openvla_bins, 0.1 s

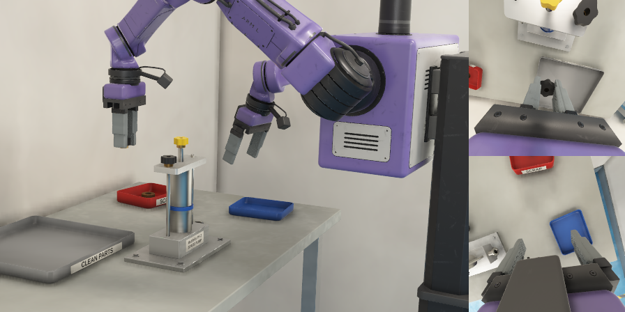R 17 -4 1909, -31 87 37, 56 -15 81, 94. L -231 -33 1651, -3 98 20, -38 17 -91, 26. Base. Camera 1348, 3 -98 -19

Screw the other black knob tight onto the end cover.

128 128 128 128 128 128 255 140 120 128 130 90 122 0 128 128 128
